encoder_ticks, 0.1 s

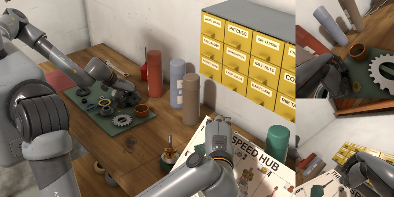R joints -11 22 41 120 109 -71 -56, 472 -359 1131, 62 55 -56, 40 39 83, 12, tips 17 32 124, 25 61 124, 6 61 124, -14 61 121. L joints 58 73 -96 113 20 -34 79, 547 191 907, 1 0 -100, -95 31 -1, 9, tips 17 -28 107, 25 -62 109, 6 -44 69, -13 -40 61. Torso joints 754. Base. Camera -139 -918 1780, 48 68 -54, 80 -60 -5
1928,2297,2510,3415,3290,1239,1405,12,17,32,124,25,61,124,6,61,124,-14,61,121,2707,2874,957,3338,2271,1662,2944,9,17,-28,107,25,-62,109,6,-44,69,-13,-40,61,754,0,0,2048

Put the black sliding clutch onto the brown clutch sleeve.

1929,2298,2510,3415,3290,1239,1405,13,17,32,123,25,61,125,6,61,125,-14,61,121,2710,2877,957,3342,2274,1660,2942,5,17,-31,106,25,-59,108,6,-44,67,-13,-41,60,754,0,0,2048
